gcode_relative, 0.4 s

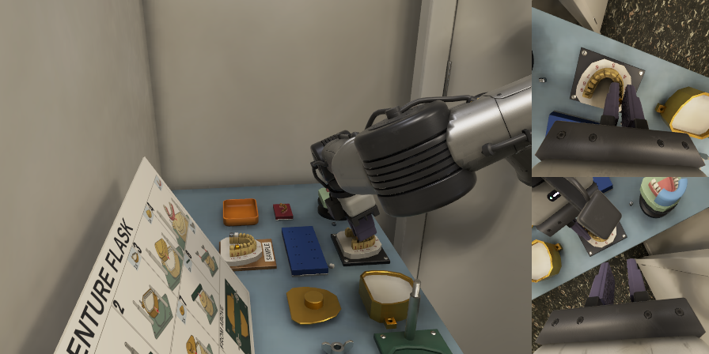R 379 -6 140, 57 0 -82, 21 -97 14, 22. L 463 66 60, -29 -25 -92, -65 76 0, 9. Base. Camera 292 839 501, 41 -82 -39, -90 -44 -1

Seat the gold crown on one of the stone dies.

T2 G91 G1 X-0.1 Y0.0 Z-4.3 A0.0 B0.0 C0.0 S6.0
